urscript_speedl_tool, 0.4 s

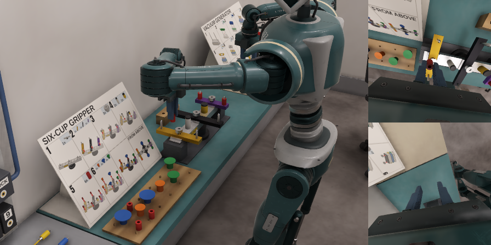R 260 855 1947, 1 100 0, 79 0 -61, 39. L -42 863 1533, 1 100 -1, 48 1 88, 17. Base. Camera 1027, 0 50 86, 100 0 0

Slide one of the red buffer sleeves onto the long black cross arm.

speedl(in_tool([0.000, 0.000, 0.000, 0.00, 0.00, 0.00]), a=5) # right
rq_move(165) # right
speedl(in_tool([0.123, 0.244, -0.019, 0.00, 0.00, 0.00]), a=5) # left
rq_move(255) # left
set_base([0.000, 0.000, 0.000])
